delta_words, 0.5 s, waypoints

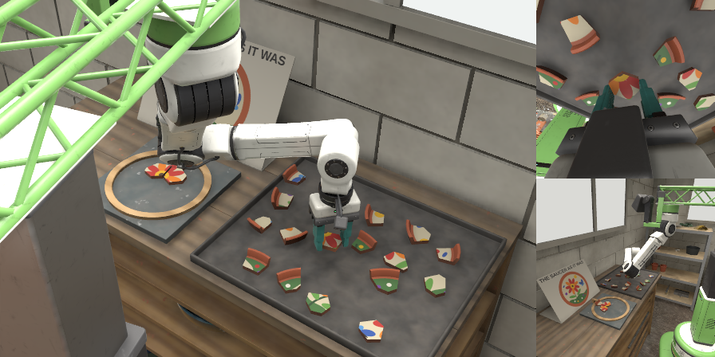R 143 1046 1071, 0 100 0, 97 0 23, 47. Base. Camera 1970, 0 63 77, 100 -1 0

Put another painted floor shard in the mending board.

R left 145 up 23 away 113 cw 14 tipleft 1 close 10 B500500500
